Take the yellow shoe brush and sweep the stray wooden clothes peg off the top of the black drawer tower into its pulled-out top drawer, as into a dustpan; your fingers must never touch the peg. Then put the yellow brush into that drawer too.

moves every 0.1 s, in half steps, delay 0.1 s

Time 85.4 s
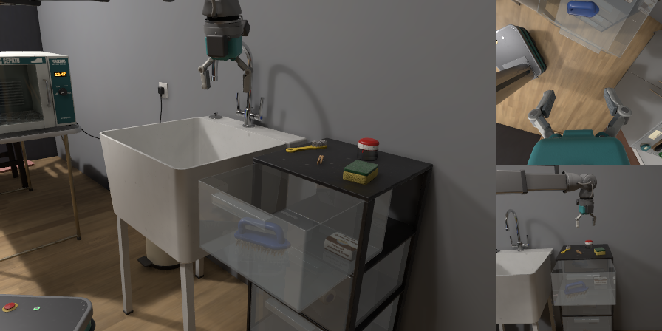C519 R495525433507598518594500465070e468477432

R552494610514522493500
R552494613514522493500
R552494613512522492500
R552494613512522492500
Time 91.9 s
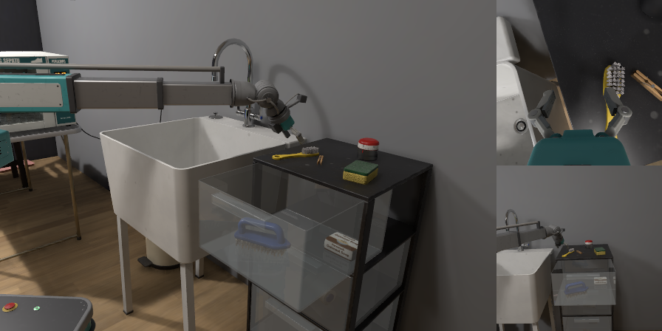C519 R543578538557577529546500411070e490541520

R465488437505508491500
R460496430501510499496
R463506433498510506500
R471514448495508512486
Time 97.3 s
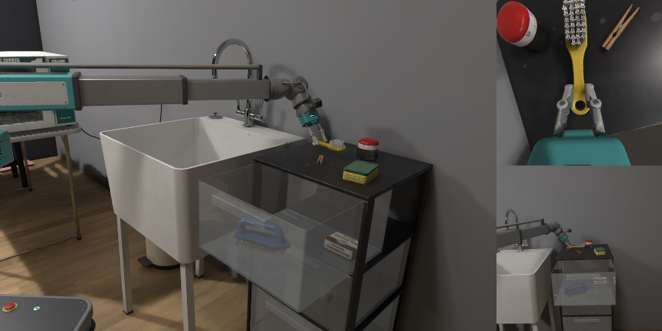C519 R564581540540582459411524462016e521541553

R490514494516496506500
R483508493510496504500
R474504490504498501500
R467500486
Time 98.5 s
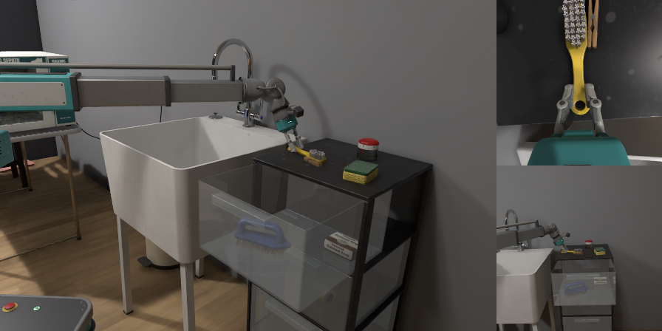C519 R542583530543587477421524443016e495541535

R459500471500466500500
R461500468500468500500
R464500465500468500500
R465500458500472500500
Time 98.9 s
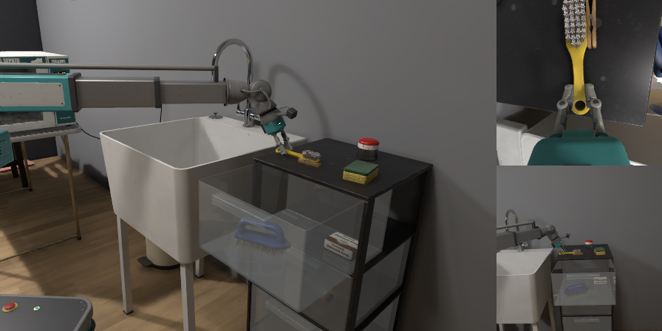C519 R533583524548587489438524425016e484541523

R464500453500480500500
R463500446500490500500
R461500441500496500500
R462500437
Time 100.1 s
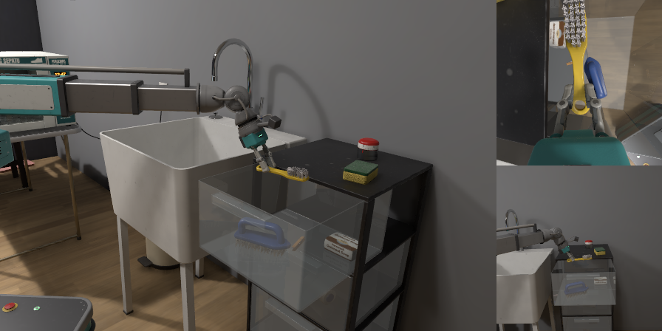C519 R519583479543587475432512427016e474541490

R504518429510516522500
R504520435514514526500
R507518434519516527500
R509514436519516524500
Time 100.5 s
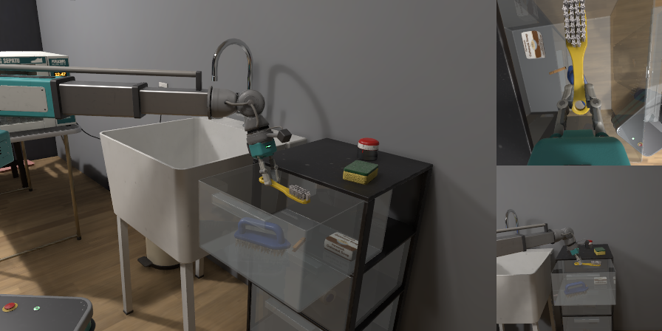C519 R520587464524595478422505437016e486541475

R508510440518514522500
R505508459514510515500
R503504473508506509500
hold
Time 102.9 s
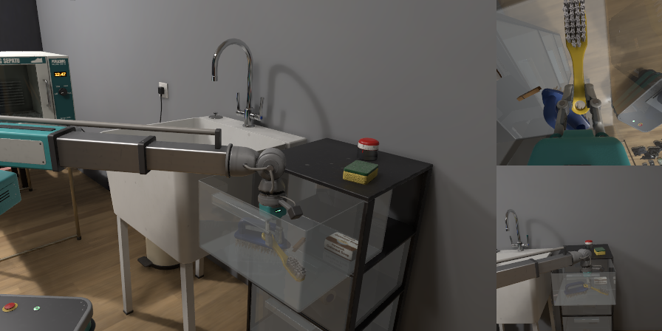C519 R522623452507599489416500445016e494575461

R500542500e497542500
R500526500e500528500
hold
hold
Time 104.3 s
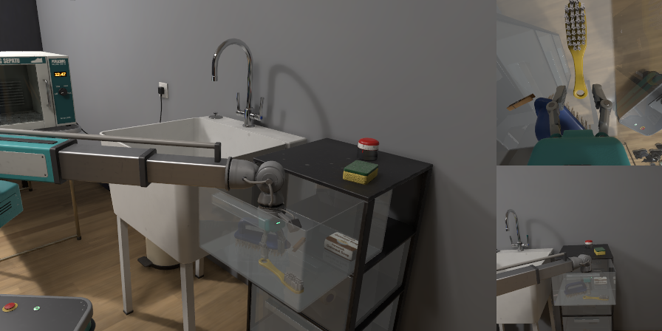C519 R522629452507599489416500445048e494580461

hold
hold
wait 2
R500492500e499494499
R500482500e499482499
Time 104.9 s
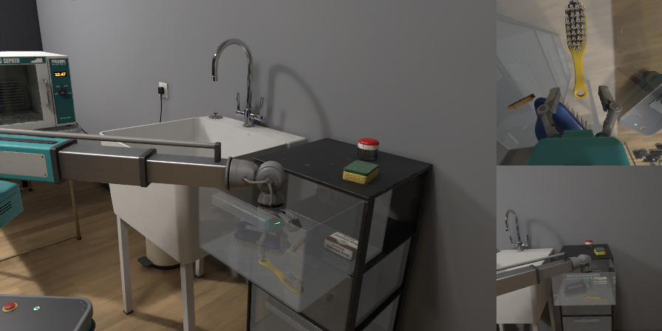C519 R522628452507599489416500445056e494580461

R500470500e499470499
R500458500e500462500
R500448500e500456500
R500440500e499456501
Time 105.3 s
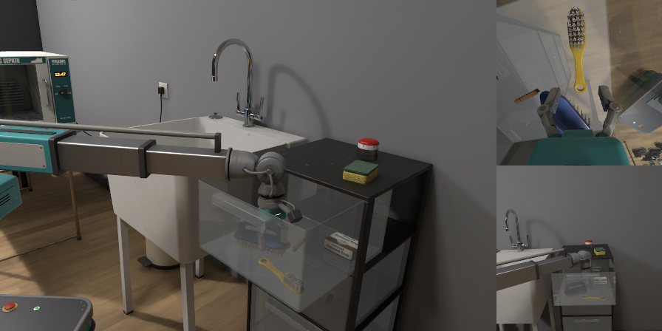C519 R522619452507599489416500445056e494572462

R500444500e499456501
R500444500e500456500
R500444500e500456500
R500442500e499456499
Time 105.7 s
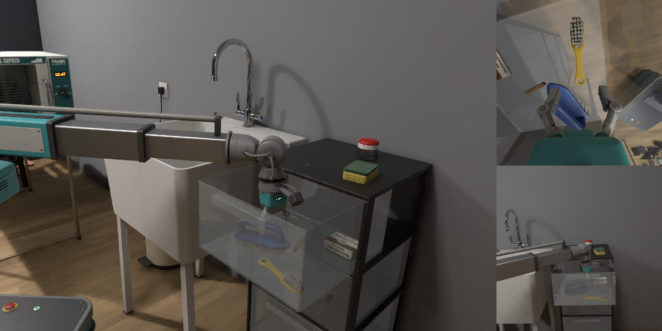C519 R522610452508599488416500445056e494562462

R500444500e499456499
R500444500e499456499
R499442501e500456500
R499442501e500456500
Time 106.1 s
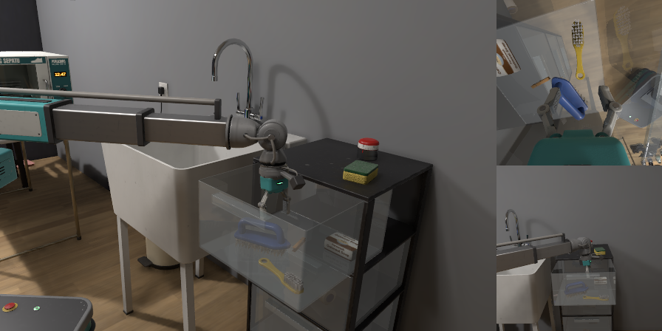C519 R522600452508599488416500445056e494552462

R500442500e500456500
R500444500e501456499
R500444500e501456499
R500444500e501456499
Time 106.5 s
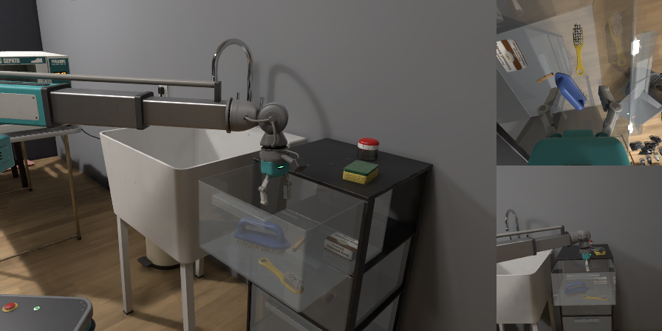C519 R521590452508599488416500445056e493542462

R500448500e501456499
R500456500e503456497
R500470500e501470499
hold
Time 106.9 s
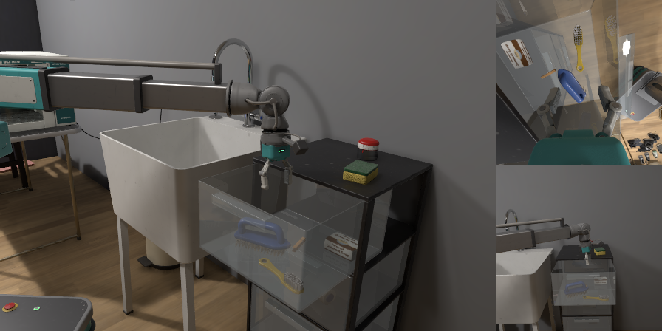C519 R521581452507599489416500445056e494533461

hold
hold
hold
hold
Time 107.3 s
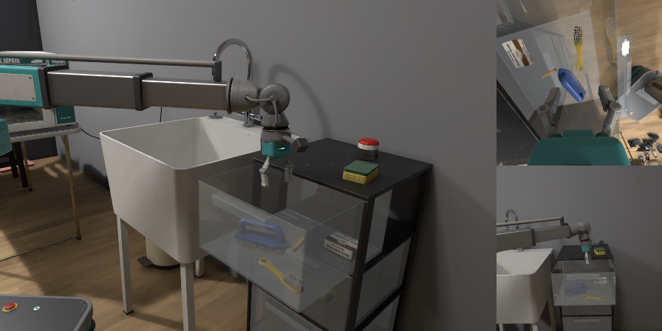C519 R521582452507599489416500445056e494533461

hold
hold
hold
hold
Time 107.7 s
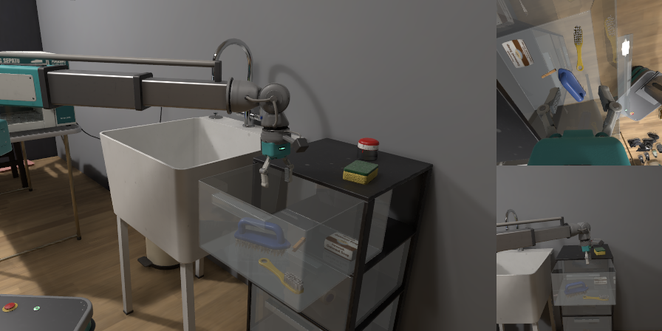C519 R521582452507599489416500445056e494533461

hold
hold
hold
hold
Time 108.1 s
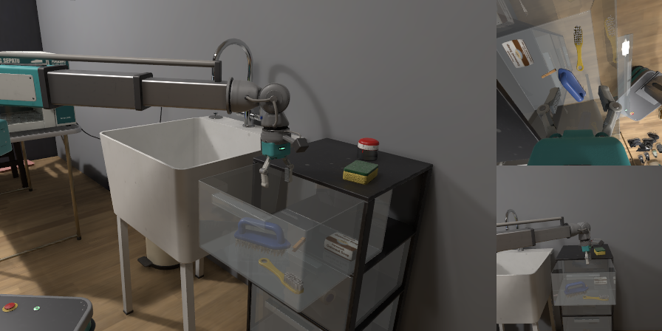C519 R521582452507599489416500445056e494533461

done
